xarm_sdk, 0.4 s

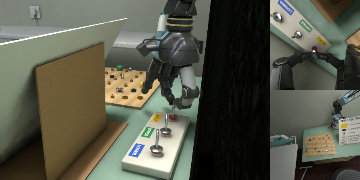R 802 41 830, 0 -1 -100, -57 82 -1, 16, tips 0 -23 158, 30 110 169, 0 16 160, -30 108 170. Camera 843 -566 1077, -21 92 -34, 97 23 2
arm.set_servo_cartesian([802.3, 40.6, 830.5, -179.6, -0.3, -145.3])
arm.set_gripper_position(87)
arm.move_thumb(0.0, -23.0, 158.2)
arm.move_index(30.3, 110.0, 168.9)
arm.move_middle(0.0, 15.9, 160.3)
arm.move_ring(-30.3, 107.6, 170.5)

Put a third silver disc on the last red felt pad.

arm.set_servo_cartesian([802.4, 40.7, 828.7, -179.6, -0.3, -145.3])
arm.set_gripper_position(5)
arm.move_thumb(0.0, -21.0, 157.1)
arm.move_index(30.3, 114.2, 165.6)
arm.move_middle(0.0, 11.2, 158.2)
arm.move_ring(-30.3, 113.6, 165.4)
